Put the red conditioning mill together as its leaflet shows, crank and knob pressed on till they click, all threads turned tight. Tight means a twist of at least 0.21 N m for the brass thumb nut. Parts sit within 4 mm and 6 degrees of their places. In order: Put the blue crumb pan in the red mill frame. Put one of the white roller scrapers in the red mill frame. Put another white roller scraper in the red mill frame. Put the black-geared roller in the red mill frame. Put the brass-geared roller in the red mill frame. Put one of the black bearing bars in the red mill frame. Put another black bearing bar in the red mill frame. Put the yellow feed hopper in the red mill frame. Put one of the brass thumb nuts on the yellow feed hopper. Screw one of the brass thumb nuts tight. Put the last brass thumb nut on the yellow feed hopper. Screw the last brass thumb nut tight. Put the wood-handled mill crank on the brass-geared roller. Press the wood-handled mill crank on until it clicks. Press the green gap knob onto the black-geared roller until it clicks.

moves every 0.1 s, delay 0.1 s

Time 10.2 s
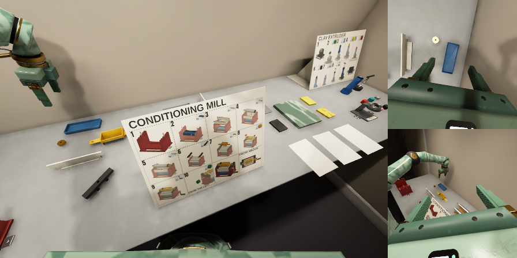C551 R513493305415529544534465587110e612527285 L363586353473596492472500596081e394518288 E500550

L496553503500501500500
L496542501
L497528500
L498513499
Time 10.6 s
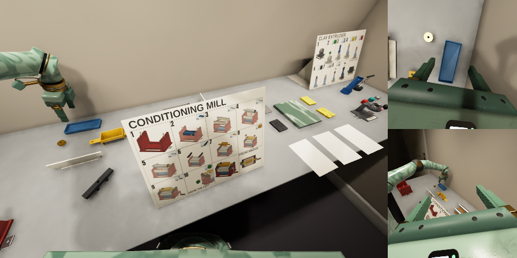C551 R513493305415529544534465587110e612527285 L362604353473596492472501596081e394529291 E500550

hold
hold
hold
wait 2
L496496498500502499500
